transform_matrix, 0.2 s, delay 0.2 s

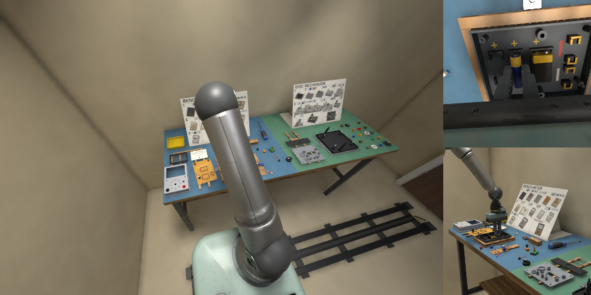R 501 -39 36, 0 0 -100, -100 1 0, 13. Base. Head -14 48. Camera 8 131 727, 64 -16 -75, -24 -97 0
matrix: -0.006 -1.000 0.001 0.501 -1.000 0.006 -0.005 -0.039 0.005 -0.001 -1.000 0.036; gripper: 0.013
base: 0.000 0.000 0.000
head: -0.245 0.845

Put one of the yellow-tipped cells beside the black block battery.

matrix: -0.016 -1.000 0.001 0.501 -1.000 0.016 -0.005 -0.039 0.005 -0.001 -1.000 0.030; gripper: 0.000
